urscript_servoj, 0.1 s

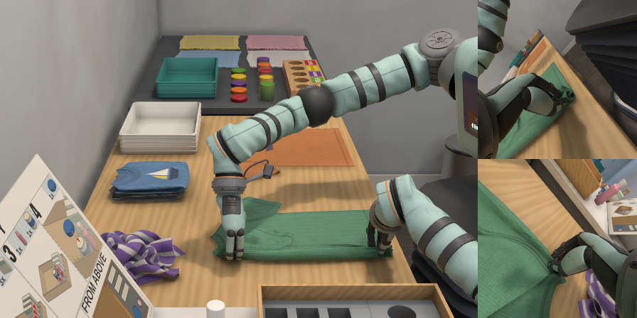R joints 77 25 -53 58 105 -78 -16, 612 -19 15, -2 -10 -99, 23 97 -10, 0, tips 15 35 103, 18 48 106, 2 46 105. L joints 42 42 -43 124 99 -82 -6, 342 36 15, -2 -10 -99, 15 98 -10, 0, tips 15 -38 102, 18 -49 106, 3 -43 103. Torso joints 190. Base. Camera 856 1001 662, -22 -89 -40, -97 24 0
servoj([1.3364, 0.4429, -0.9233, 1.0082, 1.8253, -1.3535, -0.2858]) # right
rq_move(255) # right
set_thumb([0.015, 0.035, 0.103]) # right
set_index([0.018, 0.048, 0.106]) # right
set_middle([0.002, 0.046, 0.105]) # right
servoj([0.7380, 0.7328, -0.7583, 2.1683, 1.7223, -1.4362, -0.0968]) # left
rq_move(255) # left
set_thumb([0.015, -0.038, 0.102]) # left
set_index([0.018, -0.049, 0.106]) # left
set_middle([0.003, -0.043, 0.103]) # left
set_torso([0.190])
set_base([0.000, 0.000, 0.0000])

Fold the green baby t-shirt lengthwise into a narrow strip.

servoj([1.3366, 0.4686, -0.9152, 1.0440, 1.8395, -1.3669, -0.2685]) # right
set_thumb([0.017, 0.064, 0.086]) # right
set_index([0.016, 0.024, 0.093]) # right
set_middle([0.004, 0.035, 0.099]) # right
servoj([0.7826, 0.7315, -0.7792, 2.1889, 1.7190, -1.4599, -0.0276]) # left
set_thumb([0.018, -0.066, 0.085]) # left
set_index([0.016, -0.025, 0.093]) # left
set_middle([0.004, -0.035, 0.099]) # left
